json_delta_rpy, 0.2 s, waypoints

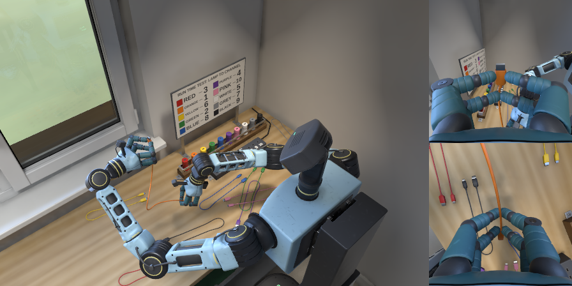R 455 184 125, 17 31 -94, 90 -43 2, 0, tips 19 -5 131, 19 6 131, -19 8 132, -19 -8 132. L 518 248 449, 12 -99 0, -99 -12 1, 10, tips 19 13 108, 19 -13 108, -19 -6 109, -19 6 109. Base. Camera -286 624 1294, 56 -44 -70, -64 -77 -2

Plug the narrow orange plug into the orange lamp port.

{"right": {"position": {"x": 41.4, "y": -48.6, "z": 26.8}, "rotation": {"roll": 9.3, "pitch": -10.1, "yaw": -14.8}, "thumb": {"thumb_x": 0.0, "thumb_y": 10.4, "thumb_z": -4.8}, "index": {"index_x": 0.0, "index_y": -16.5, "index_z": -8.2}, "middle": {"middle_x": 0.0, "middle_y": -18.9, "middle_z": -9.0}, "ring": {"ring_x": 0.0, "ring_y": 18.9, "ring_z": -9.0}}, "left": {"position": {"x": 61.0, "y": 5.2, "z": -10.2}, "rotation": {"roll": 0.1, "pitch": -0.4, "yaw": 16.5}, "grip": 0.00, "thumb": {"thumb_x": 0.0, "thumb_y": -1.8, "thumb_z": -1.1}, "index": {"index_x": 0.0, "index_y": 3.1, "index_z": -1.9}, "middle": {"middle_x": 0.0, "middle_y": 4.9, "middle_z": -3.3}, "ring": {"ring_x": 0.0, "ring_y": -4.7, "ring_z": -3.1}}, "base": {"forward": 0.0, "left": 0.1, "turn_left": 0.0}}
